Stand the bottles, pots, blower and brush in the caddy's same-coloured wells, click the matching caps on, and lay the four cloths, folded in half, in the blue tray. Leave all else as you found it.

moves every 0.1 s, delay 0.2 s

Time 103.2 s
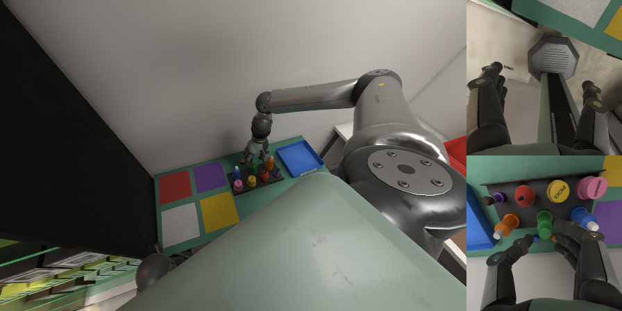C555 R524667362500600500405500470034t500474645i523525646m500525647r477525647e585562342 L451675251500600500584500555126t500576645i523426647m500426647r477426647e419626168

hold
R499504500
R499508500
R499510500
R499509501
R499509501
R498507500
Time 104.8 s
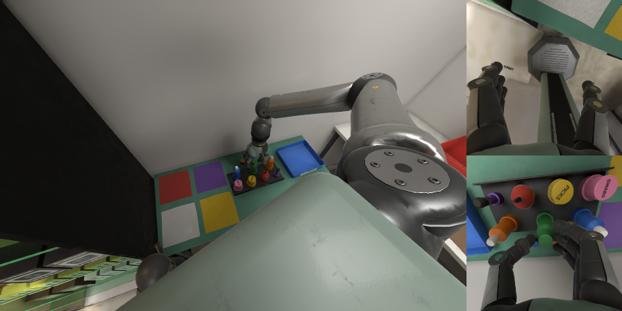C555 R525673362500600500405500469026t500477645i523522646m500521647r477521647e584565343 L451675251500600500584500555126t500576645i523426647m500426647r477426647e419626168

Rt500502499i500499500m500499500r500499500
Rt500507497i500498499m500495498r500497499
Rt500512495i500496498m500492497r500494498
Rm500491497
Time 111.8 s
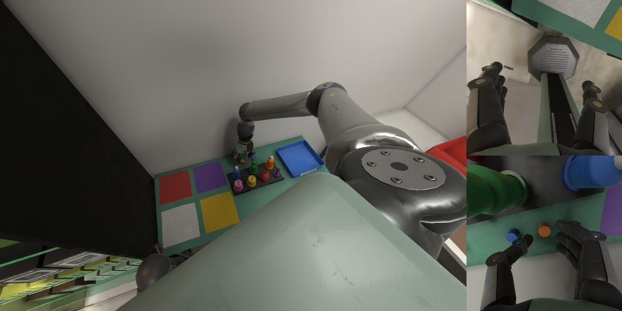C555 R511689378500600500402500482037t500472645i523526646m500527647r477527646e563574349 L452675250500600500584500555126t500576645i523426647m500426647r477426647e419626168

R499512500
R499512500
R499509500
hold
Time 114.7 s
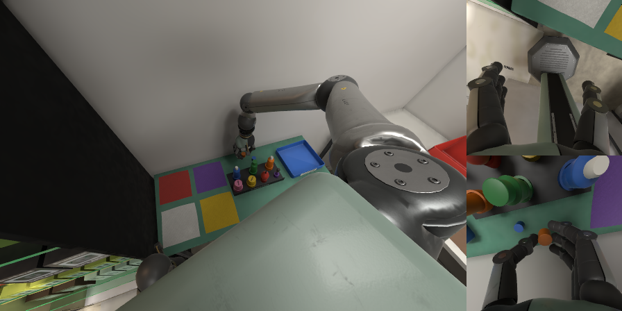C555 R512676378500600501402500482019t500482645i523515646m500518647r477515646e567568349 L451675250500600500584500555126t500576645i523426647m500426647r477426647e419626168

R520479495499498500500
R533490492499496500500t500503499m500494498
R540497491500495500500t500505499i500499500m500493498r500499500
R542500490500495500500t500506498
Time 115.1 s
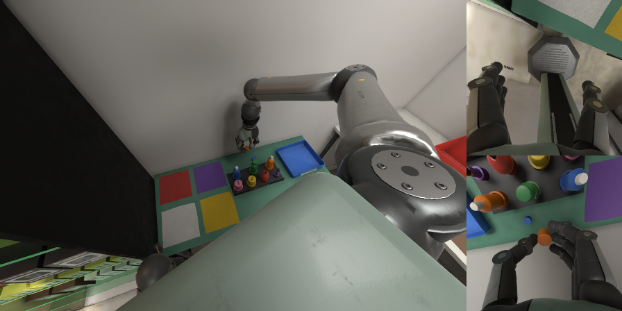C555 R517663377500600500402500481019t500482645i523515646m500518647r477515646e575562347 L452676250500600500584500555126t500576645i523426647m500426647r477426647e420626168

R540501490499495500500
R537500491499496500500r500499500
R531500492500496500500t500504499m500494498
R524502494500497500500t500503499
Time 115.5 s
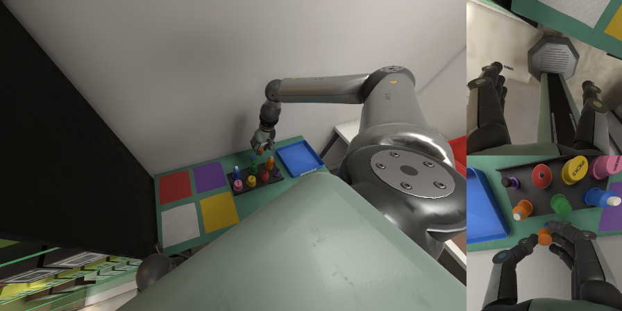C555 R534662373499600500404499474018t500482645i523514646m500518647r477515646e590559340 L451675251500600500584500555126t500576645i523426647m500426647r477426647e419626168

R515506497t500502499i500501500r500501500
R508510498500499499500
R503512499
R499512500t500503499m500493498
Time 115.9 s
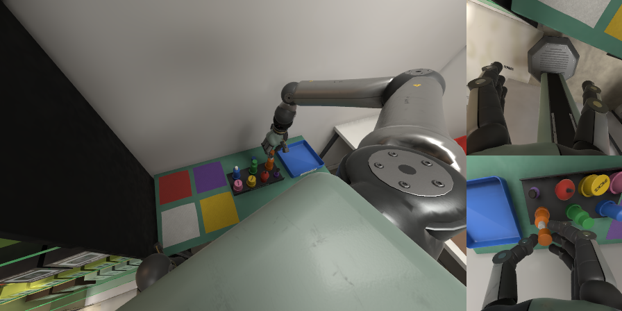C555 R546663370499600500405499470019t500482645i523514646m500518647r477514646e598558334 L451675251500600500584500555126t500576645i523426647m500426647r477426647e419626168

Rt500506499i500499500m500492498r500499500
R499502501t500507498i500498500r500498500
hold
Rm500493498
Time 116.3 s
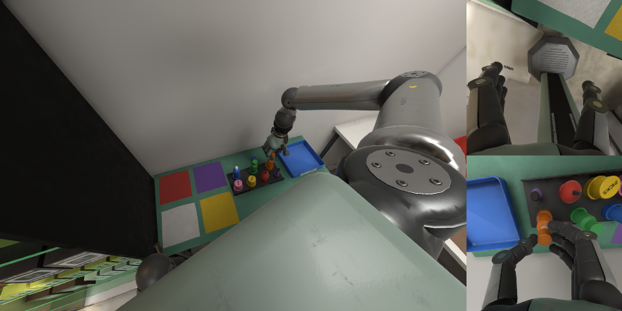C555 R547668370500600500405499469018t500482645i523515646m500518647r477515646e598559334 L451675251500600500584500555126t500576645i523426647m500426647r477426647e419626168

Rt500503499i500501500m500494498r500501500
R498501500499500501500t500501499i500502500
R498502500m500495498r500502500
R498503501t500501500m500495499
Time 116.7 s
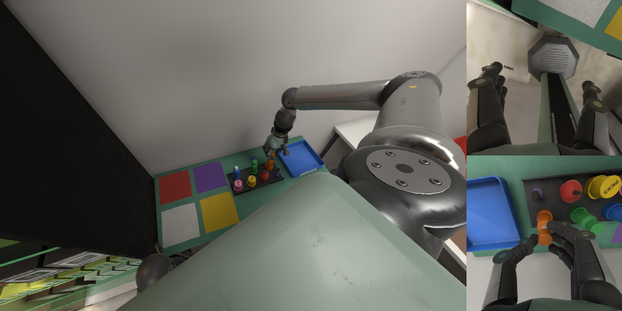C555 R547668370499600500405499469018t500483645i523513646m500518647r477513646e598559334 L451675251500600500584500555126t500576645i523426647m500426647r477426647e419626168

R498504500t500503499m500494498
R499504500t500506498i500499500m500493498r500499500
R499504500t500508498i500498500r500498500
R499505500m500493498
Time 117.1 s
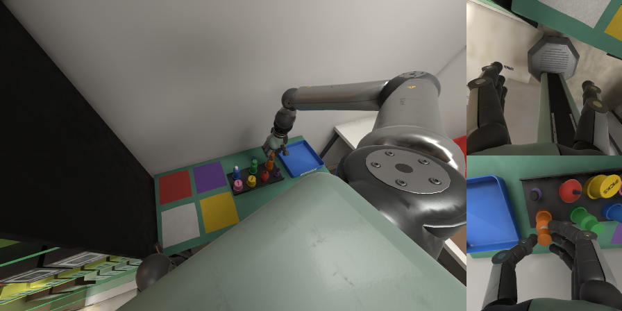C555 R547669370498600499405498469019t500481645i523515646m500518647r477515646e598559334 L451675251500600500584500555126t500576645i523426647m500426647r477426647e419626168

R499505500m500492498
R498504501t500504499m500493498
R498503500t500502499i500501500m500494498r500501500
R499504500t500501499i500502500r500502500
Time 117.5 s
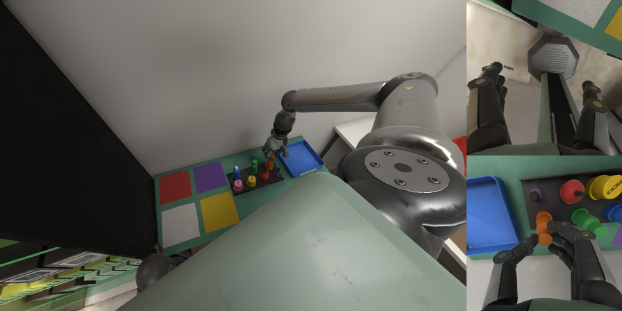C555 R547671370498600499405498469018t500483645i523513646m500519647r477513646e597560334 L451675251500600500584500555126t500576645i523426647m500426647r477426647e419626168

R499504500
R499503500t500501500m500495499
R499504500t500503499m500494498
R499505500t500506499i500499500r500499500
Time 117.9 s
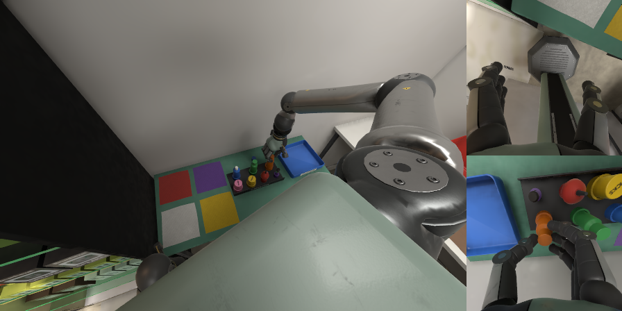C555 R547672370498600499405498469019t500482645i523514646m500518647r477515646e597560335 L451675251500600500584500555126t500576645i523426647m500426647r477426647e419626168

R499504501t500507498m500493498
R499503501r500498500
Rt500505499m500494499r500499500
Rt500504499
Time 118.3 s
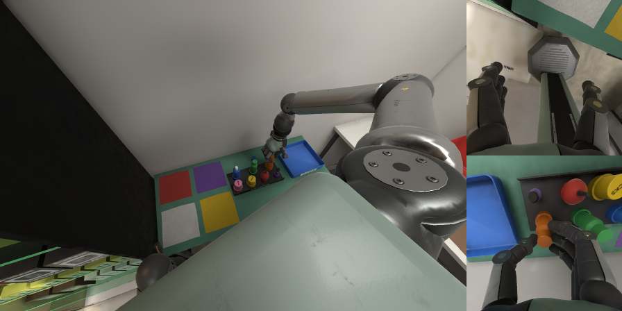C555 R547673370498600499405498469018t500482645i523514646m500518647r477515646e597561335 L451675251500600500584500555126t500576645i523426647m500426647r477426647e419626168

Rt500503499i500501500m500495499r500501500
R498502500t500501500r500502500
R498500500m500495499
R498499500i500501500
R499498500
R499497500
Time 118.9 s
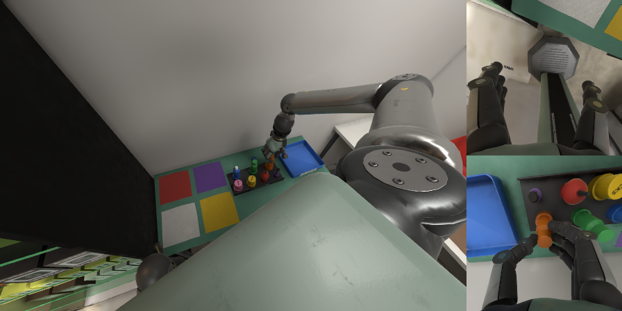C555 R547674370498600499405498469019t500482645i523515646m500518647r477515646e596561335 L451675251500600500584500555126t500576645i523426647m500426647r477426647e419626168

R498496501
R498496500
hold
hold
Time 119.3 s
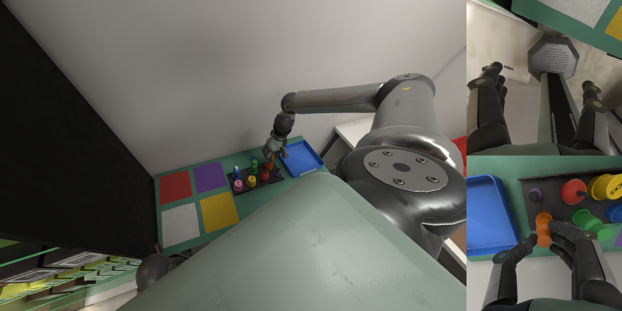C555 R547672370498600499405498469019t500481645i523515646m500518647r477515646e597561335 L451675251500600500584500555126t500576645i523426647m500426647r477426647e419626168

hold
R499498501
R499496501
R499495500
R499495500
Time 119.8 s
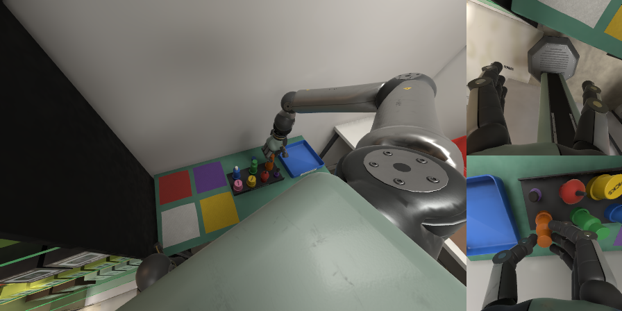C555 R547671370498600499405498469019t500481645i523515646m500518647r477515646e597560334 L451675251500600500584500555126t500576645i523426647m500426647r477426647e419626168

hold
hold
R498502500
R498504500
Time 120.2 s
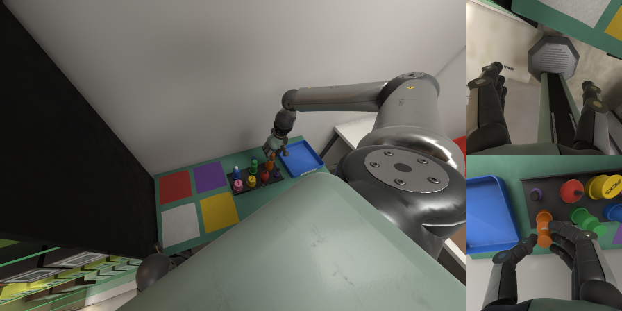C555 R547670370498600499405498469019t500481645i523515646m500518647r477515646e598560334 L451675251500600500584500555126t500576645i523426647m500426647r477426647e419626168

R499505500
R499505500
R499505500
R499505500
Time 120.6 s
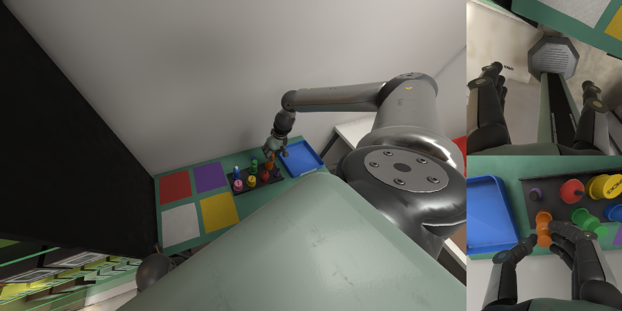C555 R547671370498600499405498469019t500481645i523515646m500518647r477515646e597560334 L451675251500600500584500555126t500576645i523426647m500426647r477426647e419626168

R499504500
R498504500
hold
R499501501
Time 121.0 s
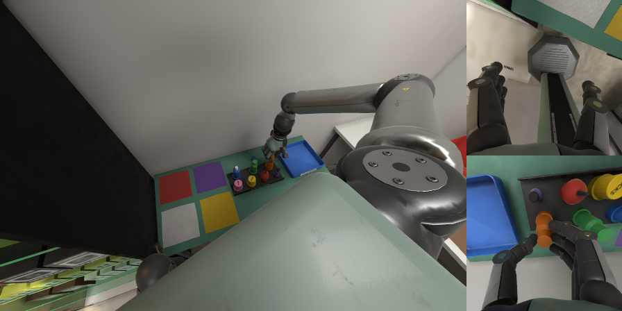C555 R547673370498600499405498469019t500481645i523515646m500518647r477515646e597561335 L451675251500600500584500555126t500576645i523426647m500426647r477426647e419626168

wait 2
Rt500502499m500497499
Rt500501500m500499500
Rt500499500m500501500
Ri500501500r500501500
Rt500498500i500502500m500501500r500502500
Rt500498500m500501500
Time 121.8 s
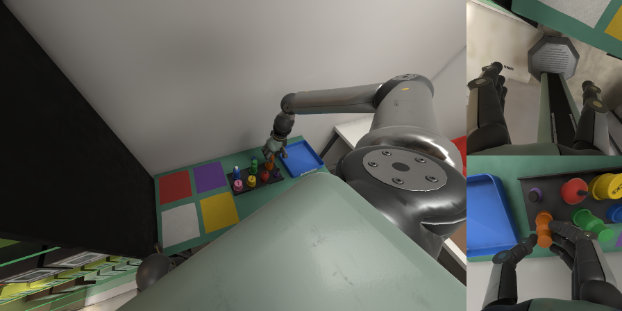C555 R547673370498600499405498469021t500481645i523515646m500519647r477516646e597561335 L451675251500600500584500555126t500576645i523426647m500426647r477426647e419626168

Rt500496500i500504500m500503500r500504500
Rt500494499i500506500m500505499r500506500
Rm500504499
Rt500497500
Rt500499500i500502501m500501500r500502501
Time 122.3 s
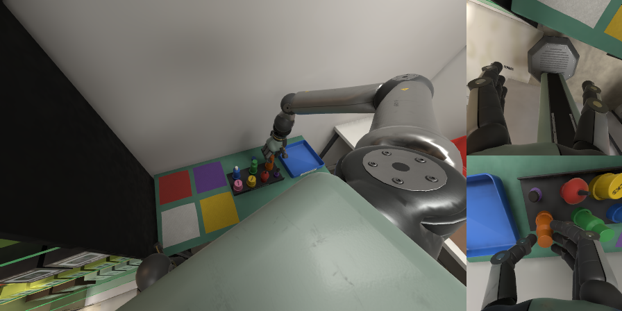C555 R547674370498600499405498469026t500477645i523519646m500522647r477519646e596561335 L451675251500600500584500555126t500576645i523426647m500426647r477426647e419626168

hold
hold
R498496500
R498492500
R499488500m500499500
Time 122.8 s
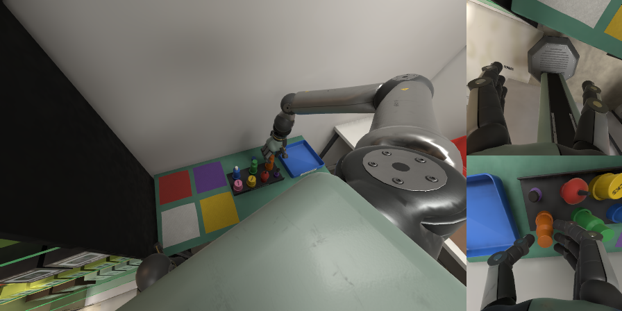C555 R547673370498600499405498469032t500475645i523523647m500524647r477523647e596561335 L451675251500600500584500555126t500576645i523426647m500426647r477426647e419626168

R499487500
R498489500501500499500
R498492500501500498500
hold
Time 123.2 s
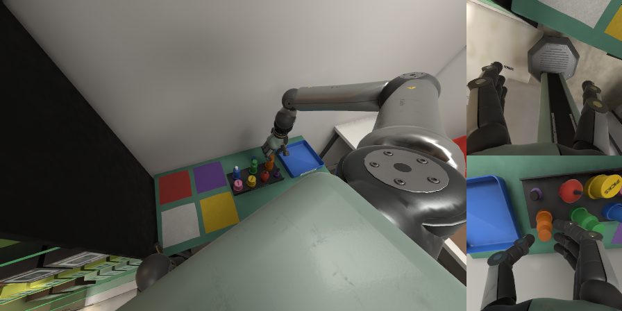C555 R547668370498600499405498469031t500475645i523523647m500523647r477523647e598560334 L451675251500600500584500555126t500576645i523426647m500426647r477426647e419626168

R498499500
hold
Rt500504500i500496500m500496500r500496500
Rt500505500i500494500m500495500r500494500
Rt500505500m500495500
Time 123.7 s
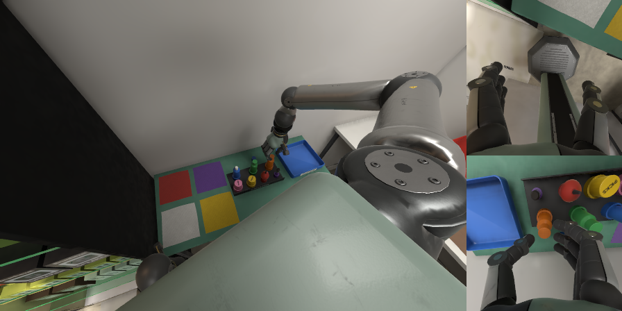C555 R547667370500600500405500469031t500475645i523523647m500523647r477523647e598559334 L451675251500600500584500555126t500576645i523426647m500426647r477426647e419626168

Rt500505500i500494500m500495500r500494500
Rt500505500i500494500m500495500r500494500
Rt500505500i500494500m500495500r500494500
Rt500505500i500494500m500495500r500494500
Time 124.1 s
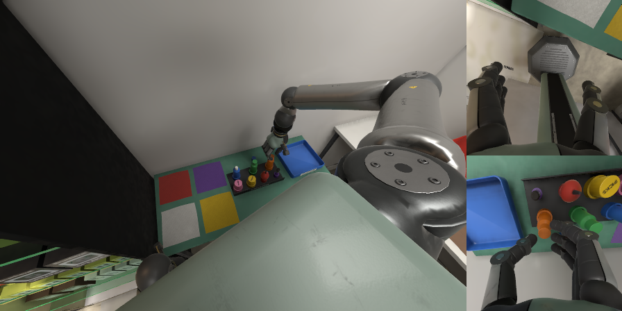C555 R547667370500600500405500469021t500479645i523517647m500518647r477518647e598559334 L451675251500600500584500555126t500576645i523426647m500426647r477426647e419626168

Rt500505500i500494500m500495500r500494500
Rt500505500i500494500m500495500r500494500
Rt500505500i500494500m500495500r500494500
Rt500505500m500494500r500495500
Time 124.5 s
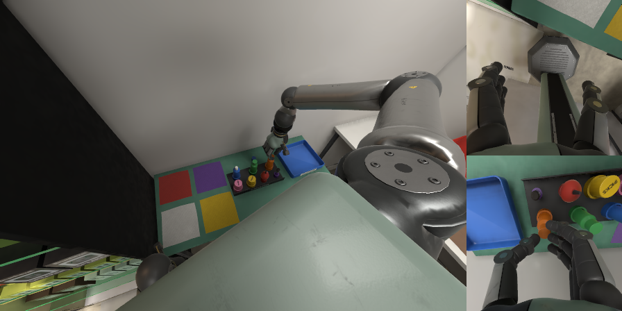C555 R547667370500600500405500469010t500485645i523511647m500513647r477511647e598559334 L451675251500600500584500555126t500576645i523426647m500426647r477426647e419626168

Rt500505500i500497499m500494500
Rt500505500r500498499
Rt500503499i500497499m500498499r500497499
Rt500512494i500493497m500493496r500493496
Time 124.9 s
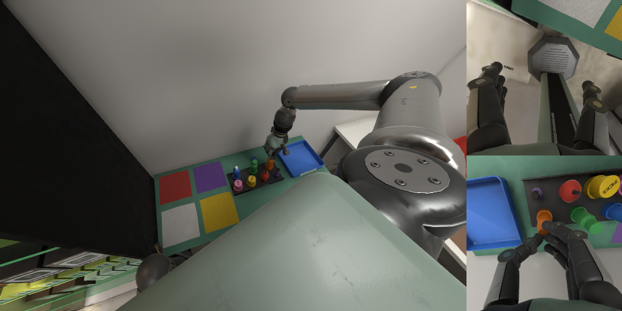C555 R547667370500600500405500469000t500490645i523505647m500507647r477505647e598559334 L451675251500600500584500555126t500576645i523426647m500426647r477426647e419626168

Rt500507496i500496498m500495497r500496498
Rt500502499i500499500m500497499r500499500
Ri500502501r500502501
R499502500r500502501
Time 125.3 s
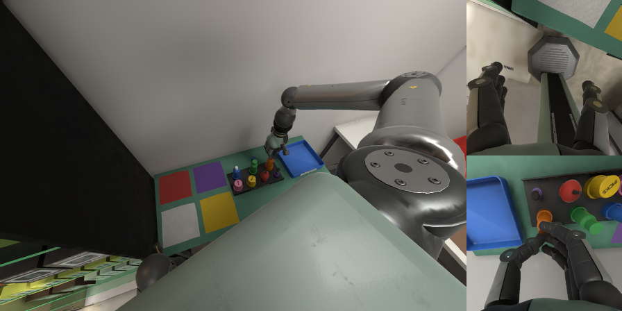C555 R547667370500600500405500469000t500494644i523500645m500507647r477500645e598559334 L451675251500600500584500555126t500576645i523426647m500426647r477426647e419626168

R499503500
R498504500e500496501
R498503500e499498501
R499503501
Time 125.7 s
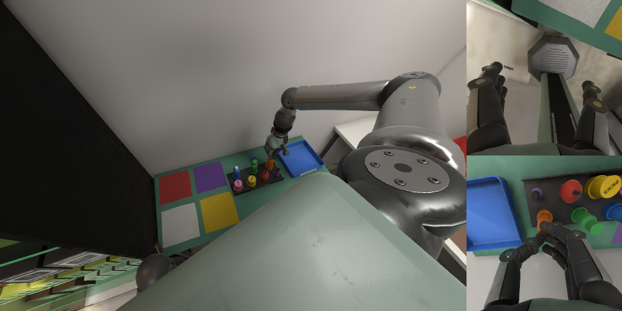C555 R547668370500600500405500469000t500492644i523502646m500507647r477502646e598559334 L451675251500600500584500555126t500576645i523426647m500426647r477426647e419626168

R500505500t500512494i500495498m500491496r500495498
R500506500t500522487i500489495m500486494r500489495
R500507500t500528482i500487493m500483492r500486493
R501507500t500525483r500490494
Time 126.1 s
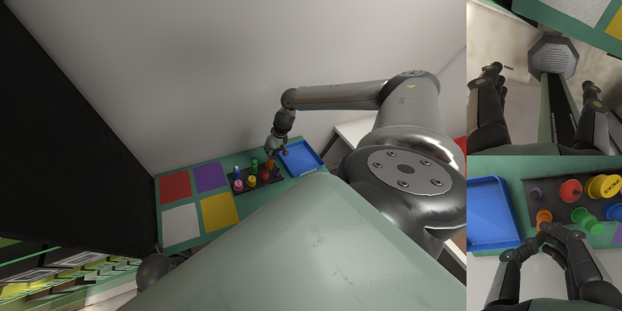C555 R547668370500600500405500469000t500493644i523500645m500506646r477500645e598559335 L451676251500600500584500555126t500576645i523426647m500426647r477426647e419626168

R501508500t500523485i500495497r500495497
R501509500
R500510500t500521486r500501500
Ri500501500
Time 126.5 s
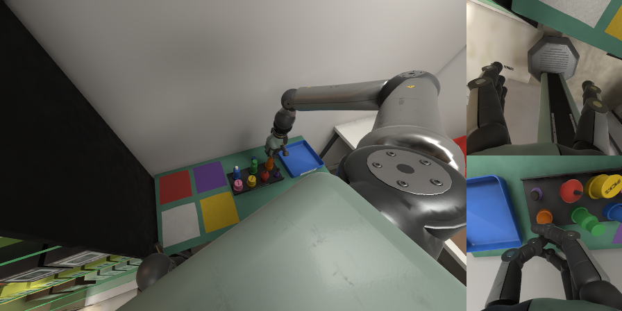C555 R547669371499600500405500469000t500499641i523489639m500509646r477489639e598559335 L451676251500600500584500555126t500576645i523426647m500426647r477426647e420626169

Rt500520486
Rt500518488i500502501m500482494r500501501
Rt500512492i500504503m500486496r500504503
R500507500t500506495i500507504m500490497r500506504
R500503500t500500499i500509505m500493500r500509505
R500500500t500494501i500510505m500498501r500510505
